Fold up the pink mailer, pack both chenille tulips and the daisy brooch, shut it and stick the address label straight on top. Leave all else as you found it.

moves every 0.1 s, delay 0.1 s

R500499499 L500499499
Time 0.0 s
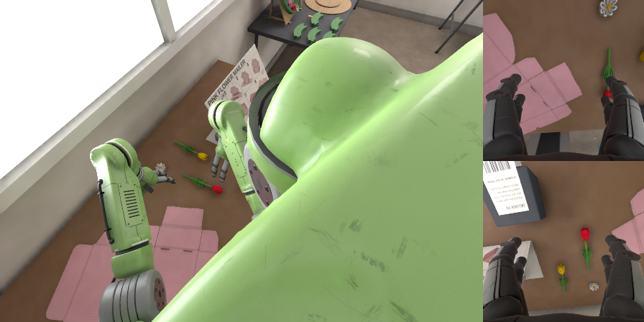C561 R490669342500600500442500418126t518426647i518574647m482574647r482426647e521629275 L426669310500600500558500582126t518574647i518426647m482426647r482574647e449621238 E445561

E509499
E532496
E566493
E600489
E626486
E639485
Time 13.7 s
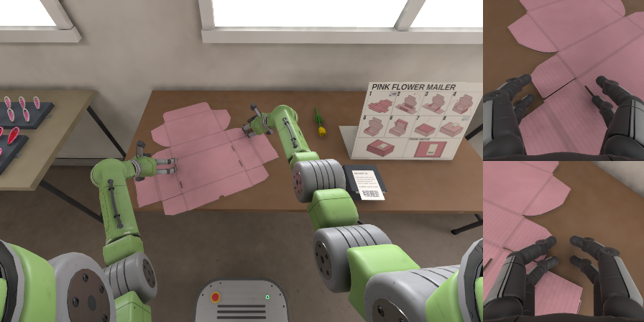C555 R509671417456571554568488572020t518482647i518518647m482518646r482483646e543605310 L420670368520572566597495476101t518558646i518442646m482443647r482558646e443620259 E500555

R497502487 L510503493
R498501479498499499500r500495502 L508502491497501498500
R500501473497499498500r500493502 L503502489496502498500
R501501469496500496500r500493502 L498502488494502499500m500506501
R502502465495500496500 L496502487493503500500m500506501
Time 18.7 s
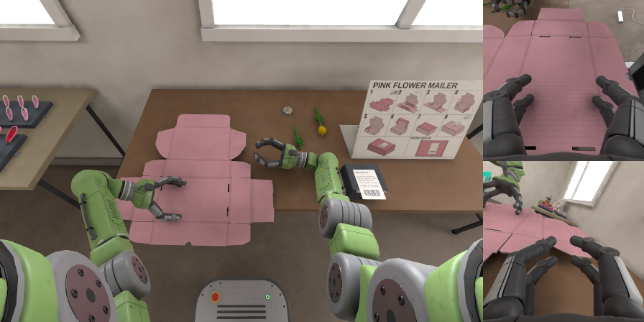C555 R516659373403499524522456587020t518482647i518518647m482518646r482482647e561623292 L445668326579561512498521402101t518558646i518442646m482441647r482558646e440615258 E500555

L499503494516503491500
R498500500 L499503495516503492500m500501500
R487499503 L500503496512502494500
R475498506 L500503498507501497500
R466498508 L501503499503500498500
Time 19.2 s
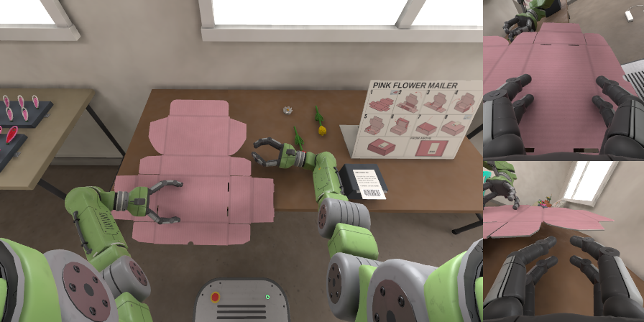C555 R513659374403499524522456587020t518482647i518518647m482518646r482482647e560623292 L444667324586547520498544410101t518558646i518442646m482441646r482558647e440618256 E500555

R463499508
R462499509
R462498509
R462498509 Lm500502500
R464498508
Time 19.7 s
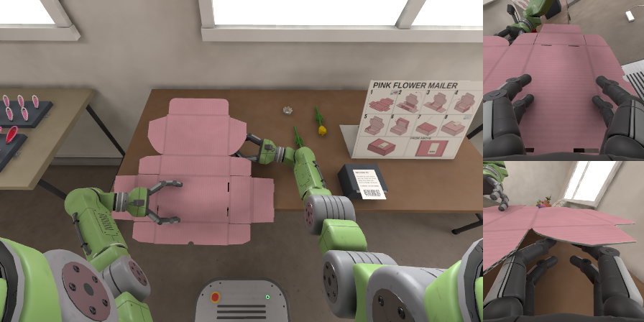C555 R494658378403499524522456587020t518482647i518518647m482518646r482482647e552622295 L444667324587546521498545411101t518558646i518442646m482441646r482558647e440618256 E500555

R477499505
R491500502 Lm500502501
Lr500498500
hold
hold
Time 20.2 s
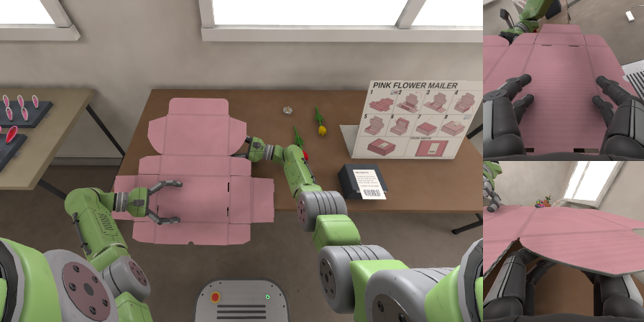C555 R486658380403499524522456587020t518482647i518518647m482518646r482482647e548622297 L444667324587546521498545411101t518558646i518442646m482442646r482558647e440618256 E500555

Lr500498501
R500500501
hold
R500500501
hold
Lm500503501
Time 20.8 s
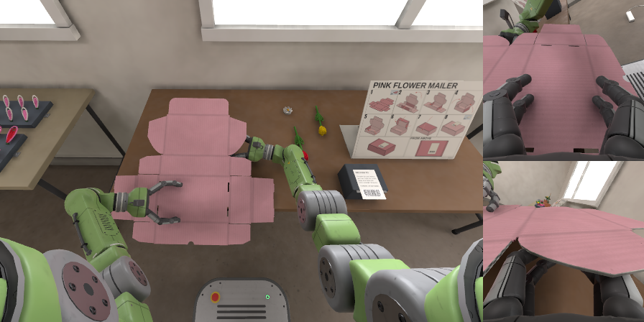C555 R486658381403499525522456587020t518482647i518518647m482518646r482482647e548621298 L444667324587546521498545411101t518558646i518442646m482441647r482558646e440618256 E500555

hold
R500494496503500499500 L502503501499500501500
R500482490509500496500 L502504502496499502500r500497501
R500478487515499493500 L503505503493498504500
R500483488519497492500 L503505503490498506500m500502500
